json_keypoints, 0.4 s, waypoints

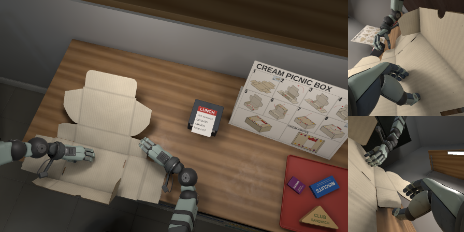R 643 -133 910, 36 66 -66, 16 65 74, 46, tips 13 10 104, 18 68 105, 3 69 106, -10 70 102. L 530 99 874, 1 0 -100, -39 92 0, 51, tips 13 -9 104, 17 -70 105, 4 -74 105, -11 -76 102. Base. Camera 406 -318 1952, 35 11 -93, 30 -95 0
{"right": {"points": [599.9, -211.8, 988.8, 638.1, -154.3, 885.3, 648.5, -111.3, 933.9], "thumb": [12.9, 10.2, 104.2], "index": [17.7, 68.4, 105.4], "middle": [3.4, 68.7, 105.5], "ring": [-10.0, 69.6, 102.1]}, "left": {"points": [529.3, 98.9, 994.4, 516.3, 131.2, 874.3, 544.0, 66.0, 874.6], "thumb": [12.9, -8.6, 104.0], "index": [17.4, -70.0, 105.0], "middle": [3.8, -74.1, 104.7], "ring": [-10.6, -75.6, 102.1]}, "base": [0.0, 0.0, 0.000]}

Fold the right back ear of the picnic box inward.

{"right": {"points": [616.0, -185.0, 987.8, 655.3, -128.8, 884.0, 665.7, -85.1, 932.7], "thumb": [13.0, 9.9, 104.2], "index": [17.7, 68.8, 105.4], "middle": [3.4, 68.8, 105.5], "ring": [-10.1, 69.9, 102.1]}, "left": {"points": [527.7, 101.1, 985.0, 512.9, 136.1, 865.1, 542.5, 66.5, 864.9], "thumb": [12.7, -5.7, 104.2], "index": [17.8, -73.8, 105.2], "middle": [3.7, -74.2, 104.8], "ring": [-10.6, -75.4, 102.2]}}
